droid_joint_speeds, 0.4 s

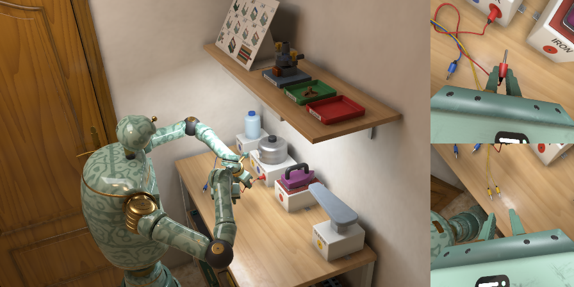R joints 80 48 -61 129 -126 100 -23, 411 -111 1086, 21 42 -89, 93 -37 5, 30. L joints 97 23 -103 94 -147 98 72, 558 120 964, 40 20 -90, 43 -91 -1, 16. Torso joints 344. Base. Camera 123 -1395 2166, 17 84 -52, 96 -25 -9

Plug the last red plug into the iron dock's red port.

[0.00, 0.00, 0.00, 0.00, 0.00, 0.00, 0.00, 0.73, -0.25, -0.44, 0.09, -0.76, 0.18, -0.61, -0.71, 1.00, 0.000, 0.000, 0.000, 0.000]
